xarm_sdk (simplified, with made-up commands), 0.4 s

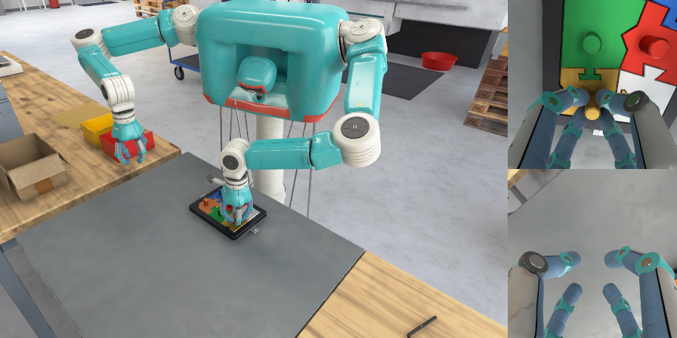R 373 -289 148, 0 -1 -100, 10 99 -1, 35, tips 0 -24 123, 24 0 123, 0 24 123, -24 0 123. L 369 57 33, 0 -2 -100, -79 -61 1, 13, tips 0 13 124, 13 0 124, 0 -13 124, -13 0 123. Base. Camera 976 395 680, -75 -35 -57, -43 90 0
right.set_servo_cartesian([373.4, -289.3, 148.3, -179.2, 0.2, 174.1])
right.set_gripper_position(236)
right.move_thumb(0.0, -24.2, 123.1)
right.move_index(24.4, 0.0, 122.7)
right.move_middle(0.0, 24.2, 122.6)
right.move_ring(-24.1, 0.0, 122.8)
left.set_servo_cartesian([368.9, 56.6, 33.4, 179.2, -1.0, -52.6])
left.set_gripper_position(85)
left.move_thumb(0.0, 13.4, 124.0)
left.move_index(13.3, 0.0, 123.9)
left.move_middle(0.0, -12.7, 123.9)
left.move_ring(-12.8, 0.0, 123.3)
base.move(0.0, 0.0, 0.0)

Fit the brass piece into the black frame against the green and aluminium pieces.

right.set_servo_cartesian([373.6, -289.2, 148.3, -179.2, 0.2, 174.1])
right.set_gripper_position(237)
right.move_thumb(0.0, -24.6, 123.2)
right.move_index(25.4, 0.0, 122.2)
right.move_middle(0.0, 24.4, 122.6)
right.move_ring(-24.2, 0.0, 122.8)
left.set_servo_cartesian([368.9, 60.8, 52.0, 179.2, -1.0, -52.6])
left.set_gripper_position(335)
left.move_thumb(0.0, 31.8, 123.3)
left.move_index(32.1, 0.0, 123.1)
left.move_middle(0.0, -31.6, 123.2)
left.move_ring(-31.8, 0.0, 123.6)
base.move(0.1, 0.0, 0.0)
